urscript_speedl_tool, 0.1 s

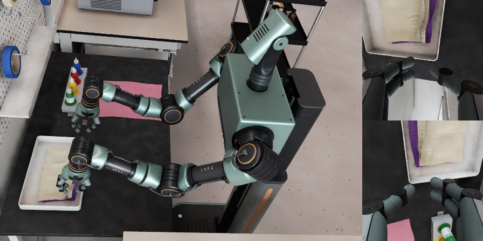R -239 1158 976, -20 98 -2, -98 -20 -5, 24, tips 0 -21 145, 12 20 147, -12 20 147. L -229 1159 693, -20 98 1, 98 20 4, 24, tips 0 21 145, 12 -20 147, -12 -20 146. Base. Camera 1288, 10 73 67, 99 -14 0

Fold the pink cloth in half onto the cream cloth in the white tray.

speedl(in_tool([0.004, 0.000, 0.000, 0.00, 0.00, 0.00]), a=5) # right
rq_move(207) # right
set_thumb([0.000, 0.000, 0.000]) # right
set_index([0.000, 0.000, 0.000]) # right
set_middle([0.000, 0.000, 0.000]) # right
speedl(in_tool([-0.004, 0.000, 0.001, 0.00, 0.00, 0.00]), a=5) # left
rq_move(207) # left
set_thumb([0.000, 0.000, 0.000]) # left
set_index([0.000, 0.000, 0.000]) # left
set_middle([0.000, 0.000, 0.000]) # left
set_base([-0.035, -0.090, 0.00])
